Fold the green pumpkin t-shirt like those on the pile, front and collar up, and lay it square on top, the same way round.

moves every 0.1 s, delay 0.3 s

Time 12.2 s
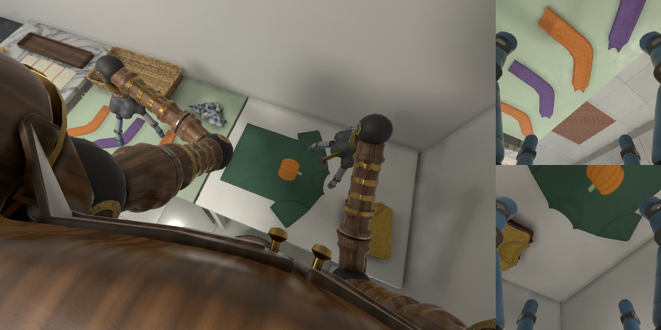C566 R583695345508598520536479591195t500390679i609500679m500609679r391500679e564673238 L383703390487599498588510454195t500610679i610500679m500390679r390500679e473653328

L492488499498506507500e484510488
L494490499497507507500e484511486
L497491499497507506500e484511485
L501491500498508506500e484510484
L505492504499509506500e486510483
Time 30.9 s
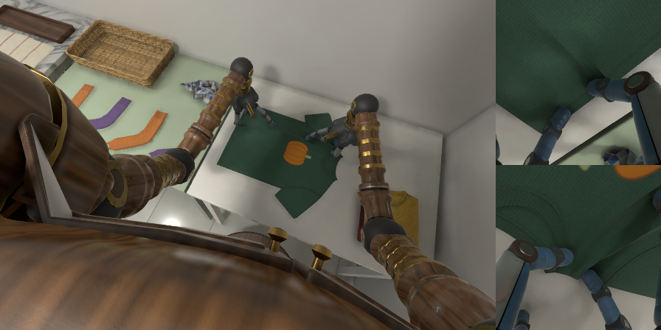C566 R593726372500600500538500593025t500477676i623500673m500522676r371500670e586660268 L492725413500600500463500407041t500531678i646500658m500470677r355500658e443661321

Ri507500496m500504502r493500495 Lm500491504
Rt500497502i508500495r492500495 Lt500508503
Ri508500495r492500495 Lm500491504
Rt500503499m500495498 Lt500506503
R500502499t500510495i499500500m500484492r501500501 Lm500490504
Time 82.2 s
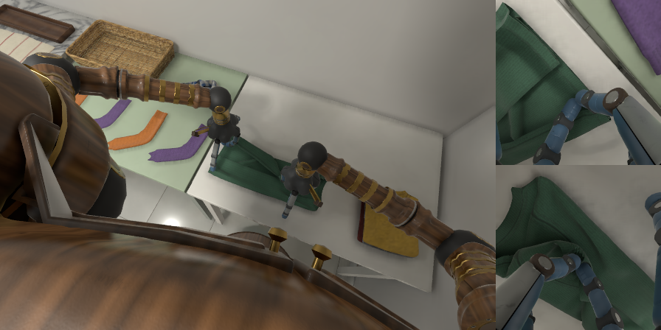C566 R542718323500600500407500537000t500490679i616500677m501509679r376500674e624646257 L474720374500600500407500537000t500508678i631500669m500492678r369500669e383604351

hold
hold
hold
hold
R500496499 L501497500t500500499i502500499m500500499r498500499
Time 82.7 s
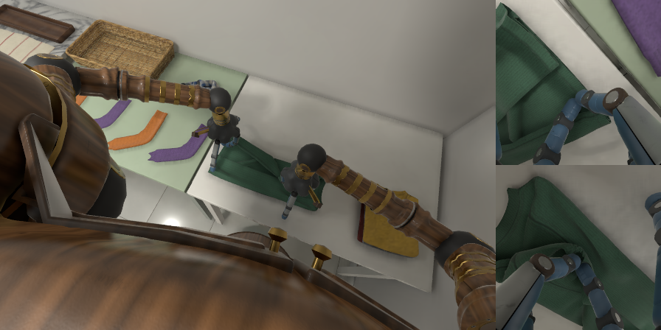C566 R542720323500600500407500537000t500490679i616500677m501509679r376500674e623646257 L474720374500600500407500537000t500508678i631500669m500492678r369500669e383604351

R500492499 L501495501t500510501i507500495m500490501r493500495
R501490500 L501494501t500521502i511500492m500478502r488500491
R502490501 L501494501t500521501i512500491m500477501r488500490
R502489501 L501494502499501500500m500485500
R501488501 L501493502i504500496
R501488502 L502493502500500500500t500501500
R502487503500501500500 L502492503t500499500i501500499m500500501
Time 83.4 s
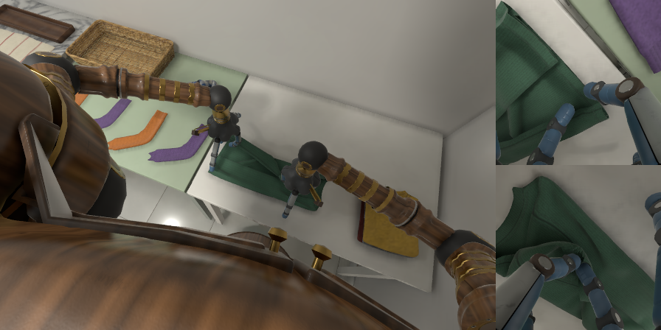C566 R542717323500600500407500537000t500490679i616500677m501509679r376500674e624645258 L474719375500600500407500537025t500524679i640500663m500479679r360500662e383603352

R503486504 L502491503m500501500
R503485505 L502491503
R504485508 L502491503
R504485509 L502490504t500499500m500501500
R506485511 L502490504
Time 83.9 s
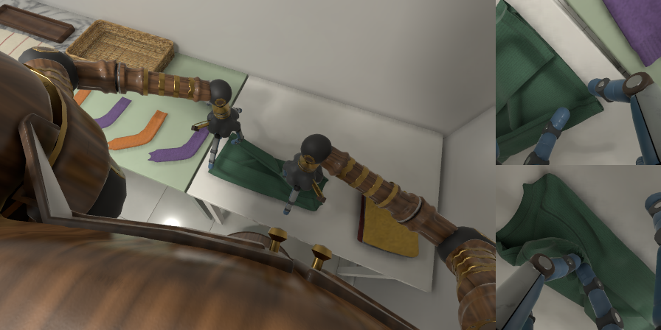C566 R543710325500600500407500538000t500490679i616500677m501509679r376500674e625644260 L474715377500600500407500538043t500531679i646500657m500468679r354500657e383601353

R506485512 L502489504
R506485514 L502487504
R507485516 L502487504
R508487517 L503489504
R509488519 L503491504
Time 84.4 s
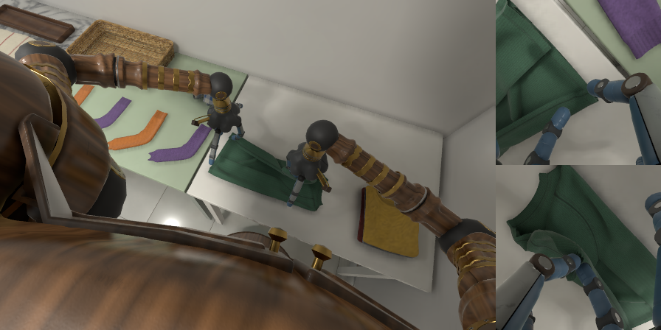C566 R546701331500600500407500537000t500490679i616500677m501509679r376500674e625641264 L475710380500600500407500538040t500530679i646500657m500470679r354500657e383598354

R509489520 L502495505
R510490522 L502498505
R510491523 L502499505
R511493524 L502499505
R511497525 L503499505e506498505
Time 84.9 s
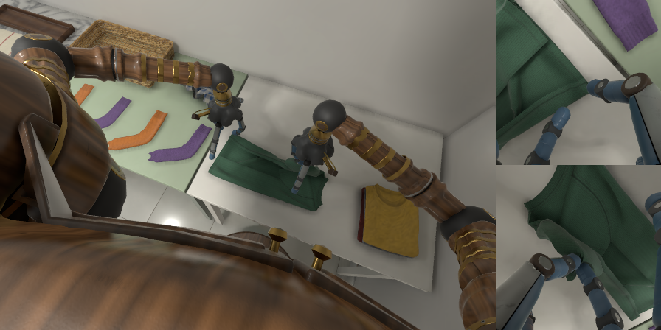C566 R550695342500600500407500537000t500490679i616500677m501509679r376500674e625637271 L476705383500600500407500538040t500530679i646500657m500470679r354500657e384595356

R511499525 L503499505
R512499525 L503498505
R512499525 L503499505
R511501525 L502499505
R511504525e496489516 L502499505
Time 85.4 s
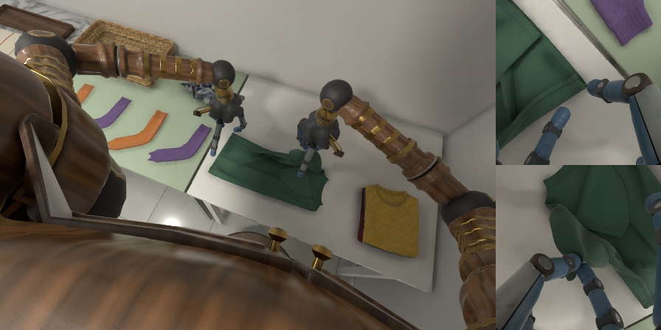C566 R555692356500600500407500537000t500490679i616500677m501509679r376500674e625632278 L477705386500600500407500538040t500530679i646500657m500470679r354500657e386594357

R511507523 L502499505
R510508522 L503499504
R509510521 L503499504
R509511519 L502499504
R508512517 L502499504
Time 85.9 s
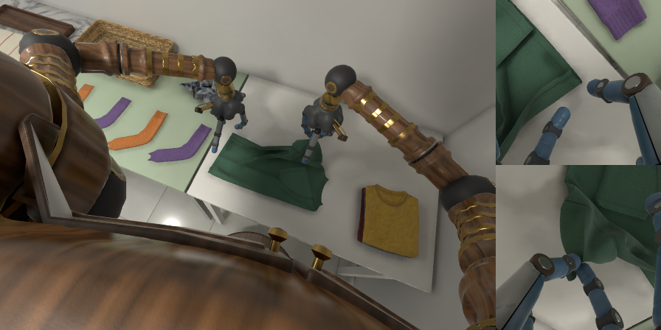C566 R561694370500600499407500537000t500490679i616500677m501509679r376500674e623628286 L478705390500600500407500538040t500530679i646500657m500470679r354500657e387595358

R507513516 L502499504
R507513514 L502499505
R506514512 L503498505
R506514511 L503498505
R505514509 L502499504
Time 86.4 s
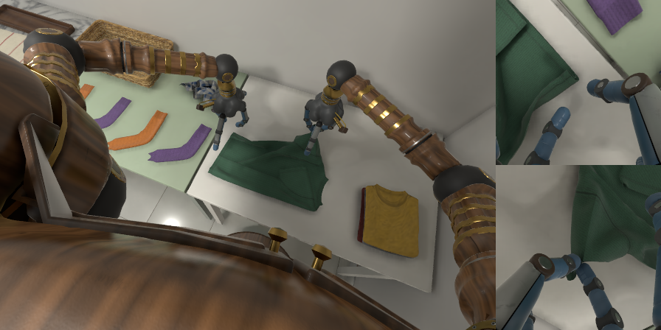C566 R566701381500600499407500537000t500490679i616500677m501509679r376500674e619626291 L480705392500600499407500538040t500530679i646500657m500470679r354500657e389595359

R504514507 L501499503
R503513506 L501499501
R502513504
R502512503e494499506
R502511502 L500499499
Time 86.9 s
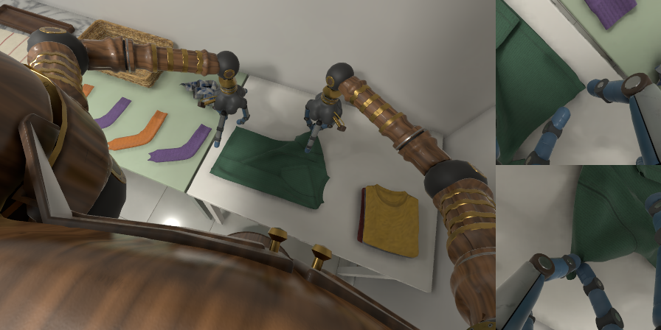C566 R568708387500600500407500537000t500490679i616500677m501509679r376500674e615627294 L480705395500600499407500538040t500530679i646500657m500470679r354500657e390595360

R502510502
R501511500
R501509500
R501508500
R502507499
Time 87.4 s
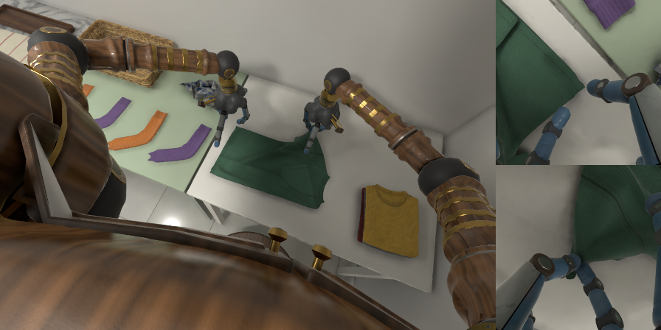C566 R569716390500600500407500537000t500490679i616500677m501509679r376500674e612627296 L480705396500600500407500538040t500530679i646500657m500470679r354500657e391595360

R501504499
hold
hold
hold
L503500498
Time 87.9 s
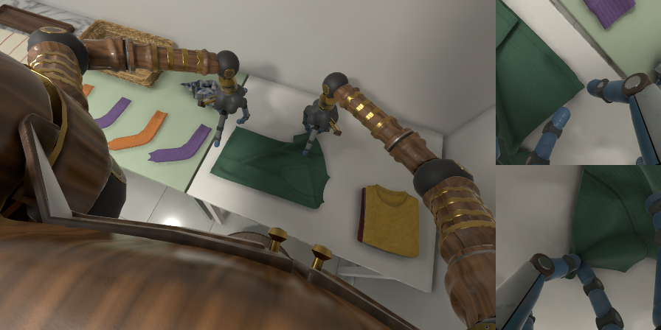C566 R569721390500600500407500537000t500490679i616500677m501509679r376500674e610629296 L480705396500600500407500538040t500530679i646500657m500470679r354500657e391595360

L507502498
L510503498
L511504497
L511506497
L512507497
L512508497e514506505
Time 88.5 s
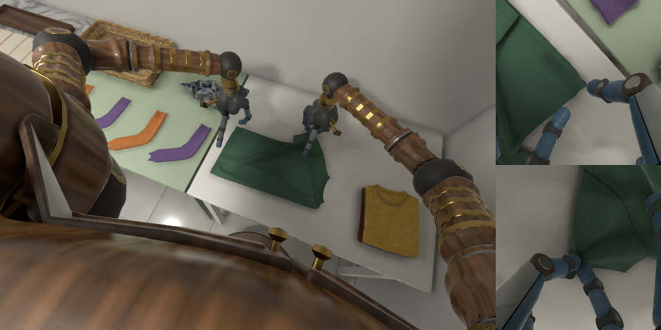C566 R569721390500600500407500537000t500490679i616500677m501509679r376500674e610629296 L483706396500600500407500538040t500530679i646500657m500470679r354500657e393596361

L511509497e513507504
L510510498e512508503
L508511498e511508502
L506511498e509508501
L505511498e508509500
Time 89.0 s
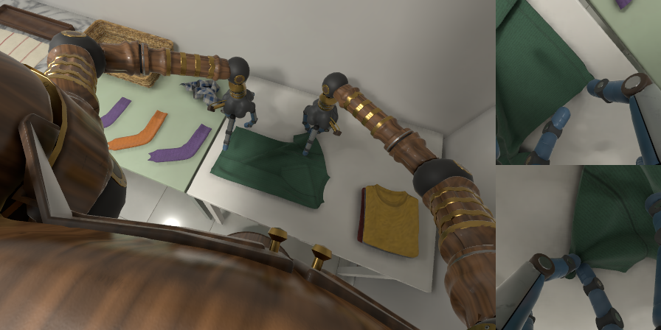C566 R569721390500600500407500537000t500490679i616500677m501509679r376500674e610629296 L488710395500600500407500538040t500530679i646500657m500470679r354500657e398599362

L503511499e508508500
L503511499e507508499
L502511499e507508499
L502510499e507507500
L501508499e505506500
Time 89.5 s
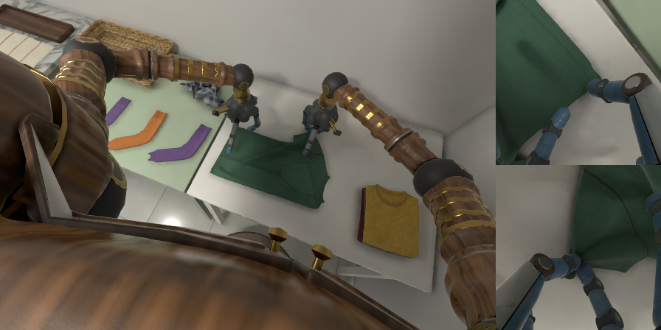C566 R569721390500600500407500537000t500490679i616500677m501509679r376500674e610628296 L492716394500600499407500538040t500530679i646500657m500470679r354500657e402603363

L501506498e505505500
L501503499
hold
L500499498
hold
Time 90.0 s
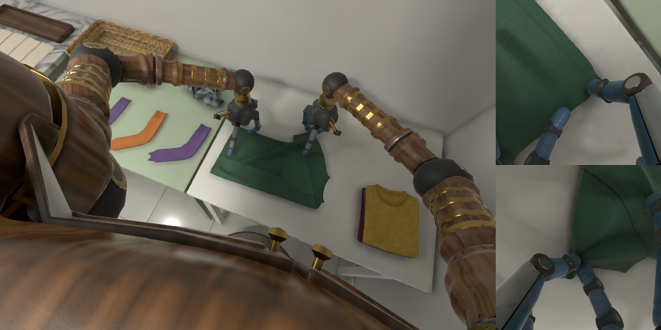C566 R569721390500600500407500537000t500490679i616500677m501509679r376500674e610628296 L492722395500600499407500538040t500530679i646500657m500470679r354500657e404606362

hold
L501500499
L501502499
L501503499
L500503499
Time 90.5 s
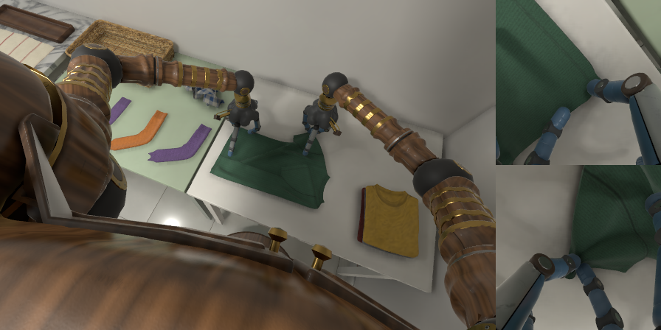C566 R569721390500600500407500537000t500490679i616500677m501509679r376500674e610629296 L492723395500600500407500538040t500530679i646500657m500470679r354500657e404607362

hold
hold
L500500499
hold
L500501499
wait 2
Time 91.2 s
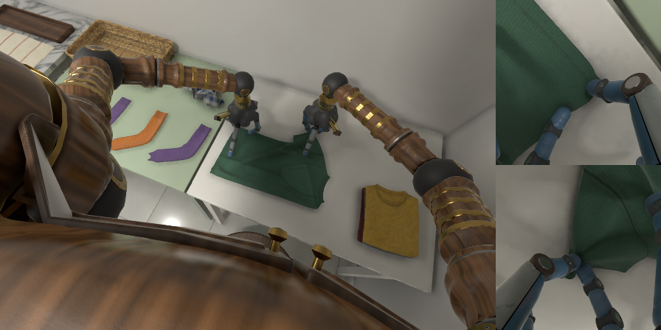C566 R569721390500600500407500537000t500490679i616500677m501509679r376500674e610629296 L492725395500600500407500538039t500529679i646500657m500470679r354500657e405607362

hold
Lt500496500m500505500
L500501498
Lt500496500m500505500
Lt500496500m500505500
L500501499t500496500m500504500
Lt500496500m500504500
Lt500496501m500504501
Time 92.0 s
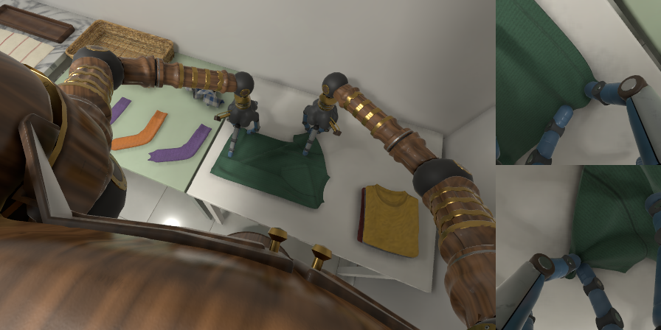C566 R569721390500600500407500537000t500490679i616500677m501509679r376500674e610629296 L492725395500600500407500538029t500525678i646500657m500476678r354500657e405608362

L501502499t500496501m500504501
Lt500496500m500504500
L500501498t500495500m500505500
Lt500496500m500504500
L500501499t500496500m500504500
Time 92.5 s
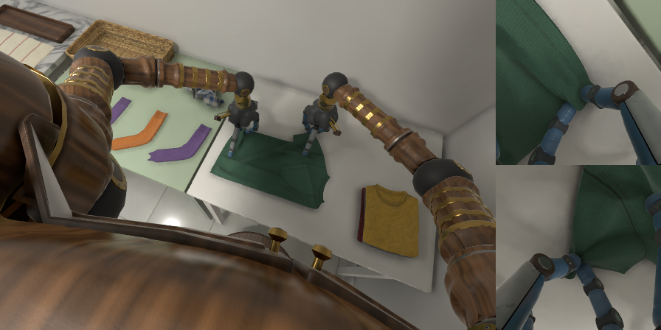C566 R569721390500600500407500537000t500490679i616500677m501509679r376500674e610629296 L493725395500600500407500538016t500518679i646500657m500482679r354500657e405608362

L500502499t500496500m500504500
Lt500496500m500504500
Lt500501500m500500501
L500502499t500491494i497500503m500513492r502500502
Lt500482489i493500506m500526483r505500504
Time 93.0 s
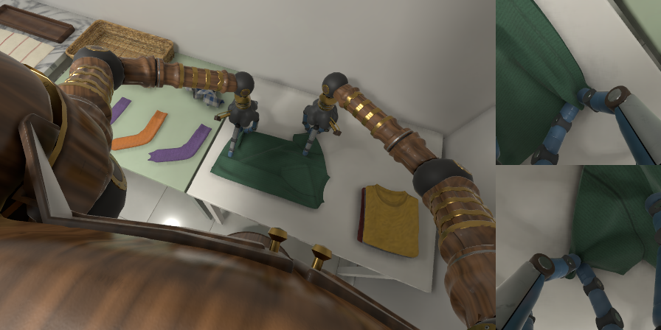C566 R569721390500600500407500537000t500490679i616500677m501509679r376500674e610629296 L492725395500600500407500538003t500511679i646500657m500489679r354500657e405608362

L500501498t500475484i492500506m500534475r508500506
Li492500506m500533475r508500506
Li492500506r508500506
Li492500505r508500505
Li492500505r508500505
Li492500505r508500505
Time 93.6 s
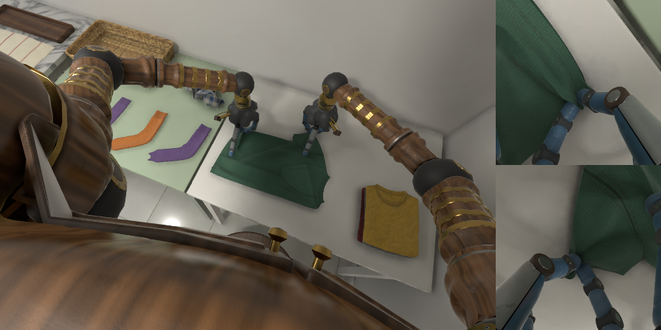C566 R569721390500600500407500537000t500490679i616500677m501509679r376500674e610629296 L492725395500600500407500538000t500510679i638500664m500490678r362500663e405608362

Li492500505r506500504
Li491500505r506500504
Li491500504r506500504
R500499498 L500499499i493500503r506500504
R500498498 L500497499r507500504
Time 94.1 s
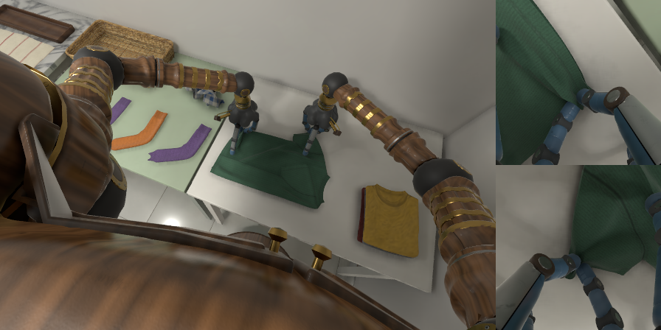C566 R569721390500600500407500537000t500490679i616500677m501509679r376500674e610629296 L492725395500600500407500538000t500510679i627500671m500490678r372500670e405608362

L499495500500499500500r506500503
R500498498 L498493500
R500498497500499499500 L498493500
R500498497 L498494500
R500498498500500500500 L497496501
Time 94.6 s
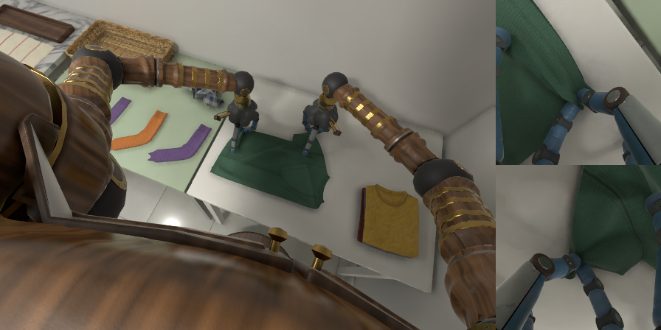C566 R569721390500600500407500537000t500490679i616500677m501509679r376500674e610629296 L492724395500600500407500537000t500510679i616500676m500490678r381500676e404607362

R500498497 L496497501
R500498497 L496497502
R500498497 L495497502
R500498497 L495498502
L495499502
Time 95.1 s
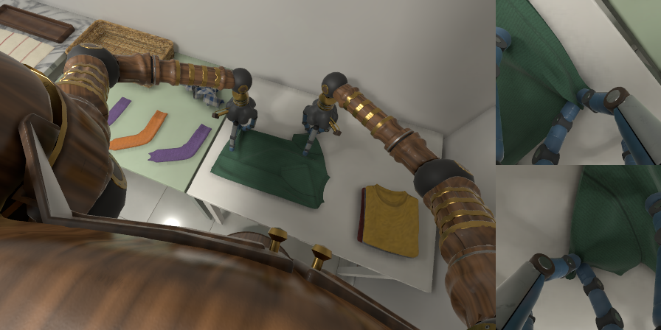C566 R569720389500600500407500537000t500490679i616500677m501509679r376500674e611629295 L490722396500600500407500537000t500510679i616500677m500490678r384500677e402606362

R500499497 L495499502501500500500
L496498501
R500498498 L497498500
R500498498 L498499500
hold
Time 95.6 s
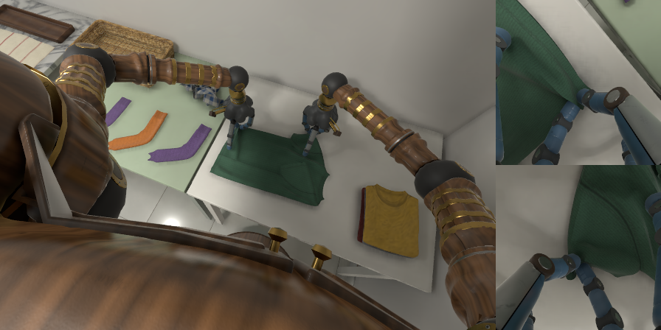C566 R569719389500600500407500537000t500490679i616500677m501509679r376500674e611629295 L488721397500600500407500537000t500510679i616500677m500490678r384500677e400605361

hold
L500499499
hold
R500498498
R499497496 L500498497
R499496494 L500497496
R499496493 L500497496
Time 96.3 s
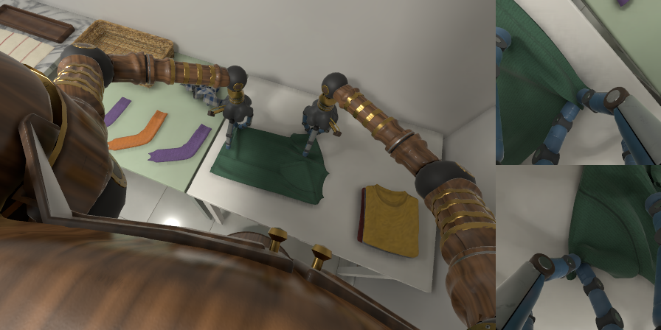C566 R569719388500600500407500537000t500490679i616500677m501509679r376500674e611629295 L487721398500600500407500537000t500510679i616500677m500490678r384500677e400605361

R499495492 L500497496
R499495492 L500497496
R498494492 L500497495
R498494491 L500497494
R498494490 L499497494
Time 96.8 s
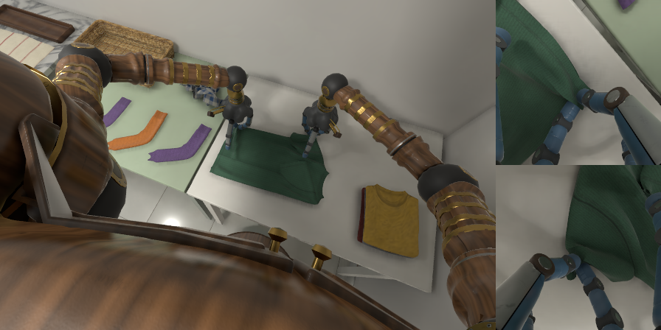C566 R568717386500600500407500537000t500490679i616500677m501509679r376500674e613630293 L486720397500600500407500537000t500510679i616500677m500490678r384500677e399605360

R498493490e504498499 L499496495
R498492489 L500496494499500500500
R498491489 L500496493
R497491489 L499496493
R497490488 L499496493
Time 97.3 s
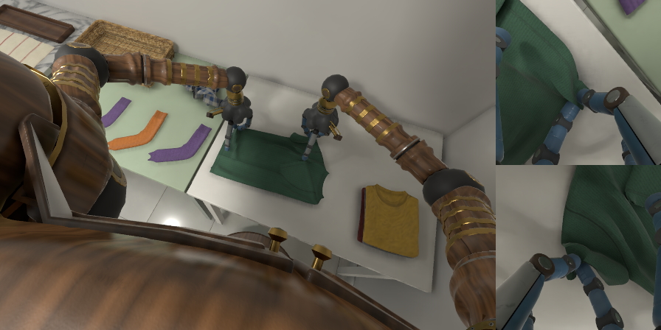C566 R566714381501600500407500537000t500490679i616500677m501509679r376500674e616630290 L486719394500600500407500537000t500510679i616500677m500490678r384500677e397604360

R497489487 L499496493e501496502
R498489487 L499495493
R497489487 L500495493
R497489487 L499496492
R497489487 L499495492
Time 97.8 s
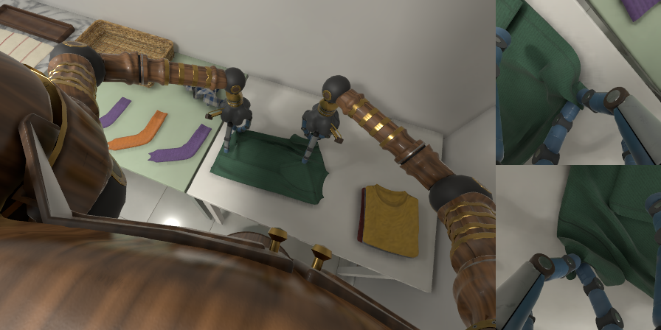C566 R564709375500600501407500537000t500490679i616500677m501509679r376500674e619631286 L485717391500600500407500537000t500510679i616500677m500490678r384500677e396603360

R496489486499499501500 L499495492
R496489485499498501500 L499496492500498500500
R497490484499497500500 L498496492500497500500
R496491484500497500500 L498497492500497500500
R496492485500497500500e506498497 L498497492500497500500
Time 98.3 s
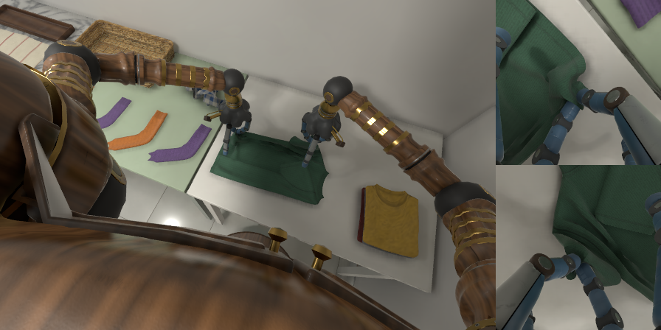C566 R562703369500600500407500536000t500490679i616500677m501509679r376500674e622632283 L485715388500600500407500536000t500510679i616500677m500490678r384500677e394602359

R497495485499497500500 L499498492500497501500
R497498485 L498499493500498501500
R496502485500499500500 L499500493
R496506485 L499501494
R496508485 L499502494
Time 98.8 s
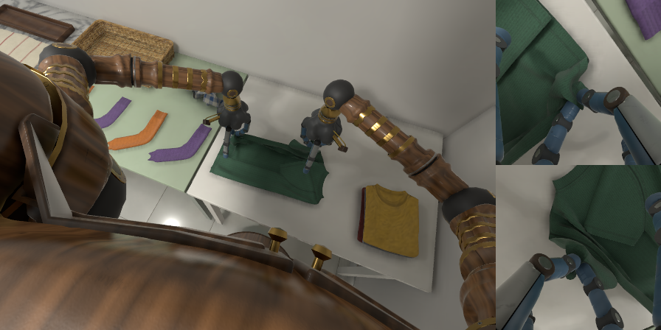C566 R560699361500600500405500531000t500490679i616500677m501509679r376500674e625632279 L484714384500600500405500531000t500510679i616500677m500490678r384500677e391602358

R497510485 L499503494
R497510486 L499503494
R496510487 L499503495
R497510487 L499502495
R497510487 L499502495
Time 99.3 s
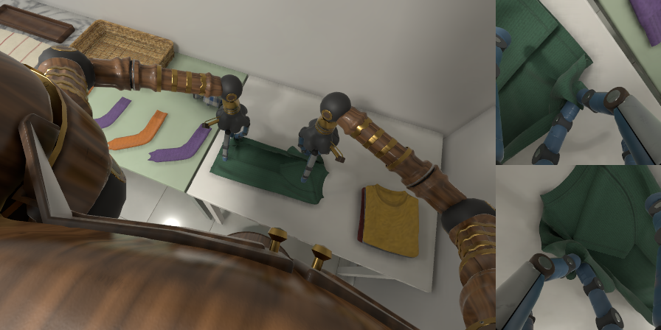C566 R558703353500600500405500531000t500490679i616500677m501509679r376500674e625635274 L483715381500600499405500531000t500510679i616500677m500490678r384500677e390603356

R497510487 L499503495
R497509487 L500503495
R497509488 L500502496
R497509489 L499502496
R498509489 L499502496
